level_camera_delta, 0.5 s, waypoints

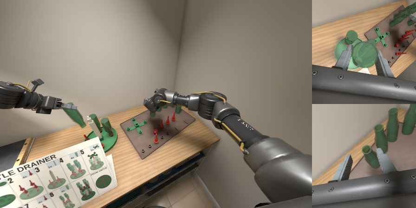R -29 509 629, -4 55 83, 99 14 -4, 56. L -438 366 403, 32 77 55, 95 -23 -23, 49. Base. Head -9 40. Camera 712, 0 65 76, 100 0 0

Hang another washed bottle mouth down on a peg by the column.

R500537524497502484500 L479589495515508523490 B500500500
